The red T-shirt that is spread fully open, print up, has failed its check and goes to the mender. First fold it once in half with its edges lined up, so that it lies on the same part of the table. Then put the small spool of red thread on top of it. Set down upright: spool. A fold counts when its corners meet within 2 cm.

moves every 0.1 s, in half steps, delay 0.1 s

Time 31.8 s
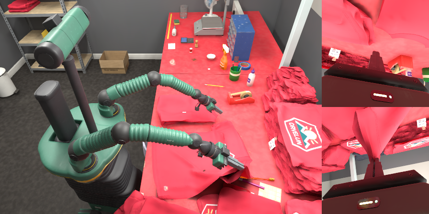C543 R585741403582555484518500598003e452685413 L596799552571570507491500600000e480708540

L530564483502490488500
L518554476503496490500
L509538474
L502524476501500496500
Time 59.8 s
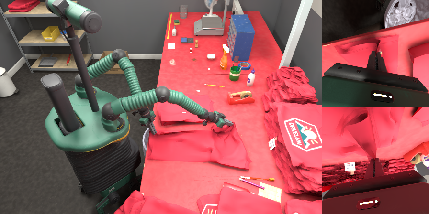C543 R607799526578559521474500596003e493710505 L476806515529594482551501586004e425691580

R497512516 L495504506503492503500e507512501
R498502506500500500500 Le504508501
hold
L497496500500498500500
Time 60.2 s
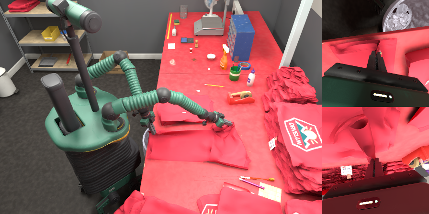C543 R608804530577560522473500596003e493714507 L475807517527595486545500589004e426694580

hold
hold
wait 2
R495494503 L496498502
R493492505 L494498500
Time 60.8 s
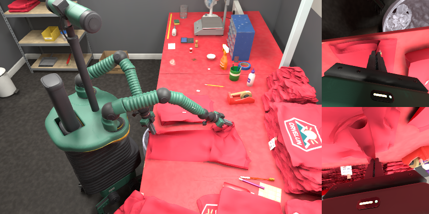C543 R608804530577560521473500596003e493714507 L475807517528595487544500590004e426694580

hold
hold
hold
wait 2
R496504505 L496504507500494500500
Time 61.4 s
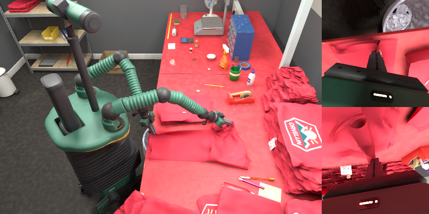C543 R608803531577560521473500596003e493714508 L475807517528595487544500590004e426693580

R495514506 L494512513500488503500
R495522506 L492518519502482504500e507518504
R496524507 L490520521502480504500e509520505
R495522506 L492516519502482504500
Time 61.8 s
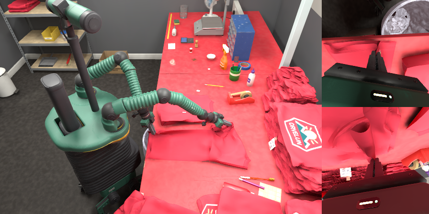C543 R607807532577560522473500596003e493716509 L474811520527596490536500593004e427695580

R495514506 L494512516502486504500
R493512505 L494510510502488504500
R496510505 L495508509502490501500
L495504506
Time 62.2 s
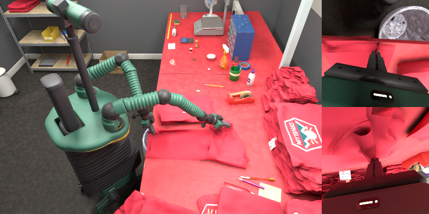C543 R607811533577560522473500596003e494720511 L474814522525597493526500597004e428697580

R497500500
hold
hold
hold
R496496502500500500519 L497498500500500500518
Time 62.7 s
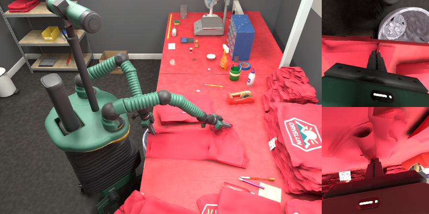C543 R607812533577560521473500596003e494721511 L473814523525597494525500597004e428697579

hold
hold
hold
hold
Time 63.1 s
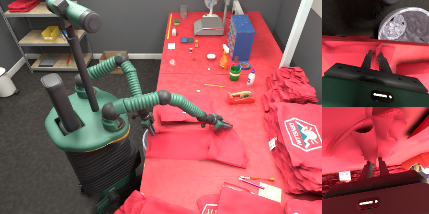C543 R607812533577560522473500596022e494721511 L473815523525597494525500597022e428697579

hold
L499496502
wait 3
R496496517 L497498516500502500500
R494498535 L493498533500504500500
R494498547 L493496546500506500500
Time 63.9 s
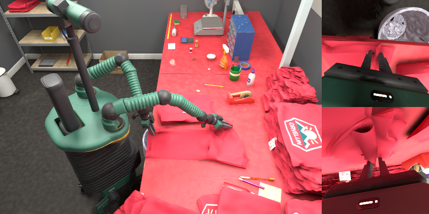C543 R607812534577560522473500596022e493721512 L474814524525597494525500597022e428697580

R493496552 L490496549498508499500
R493494552501498498500 L484498550498510499500
R494494550501496496500 L481498547500512497500
R493496549 L478498542500512497500e485490537
